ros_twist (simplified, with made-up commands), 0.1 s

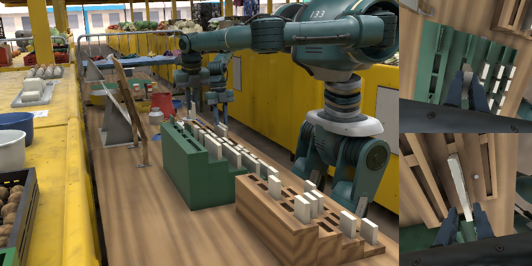R 309 -288 119, 0 17 -99, -100 0 0, 25. L 479 -108 238, -1 -17 -98, -100 -1 1, 11. Base. Camera 822 1102 516, -28 -92 -29, -95 30 -5

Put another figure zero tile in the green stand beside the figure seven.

right_twist: {linear: {x: 0.000, y: 0.000, z: 0.000}, angular: {x: 0.00, y: 0.00, z: 0.00}}
right_gripper: {position: 0.025}
left_twist: {linear: {x: 0.001, y: -0.004, z: -0.135}, angular: {x: 0.00, y: 0.00, z: 0.00}}
left_gripper: {position: 0.000}
cmd_vel: {linear: {x: 0.000, y: 0.000}, angular: {z: 0.00}}
